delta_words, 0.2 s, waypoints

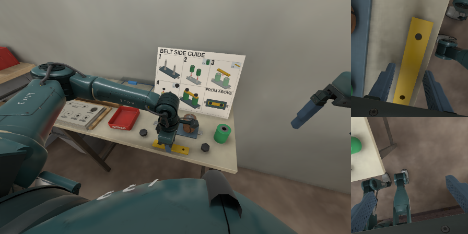R 351 221 177, 0 100 -1, 96 0 -27, 110. L -20 441 269, 1 100 0, -26 1 -96, 44. Base. Head 16 46. Camera 468, 0 72 69, 100 0 0

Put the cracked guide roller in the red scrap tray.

R right 0 tipaway 0 L right 3 up 42 away 4 tipaway 0 B499500500 E500500
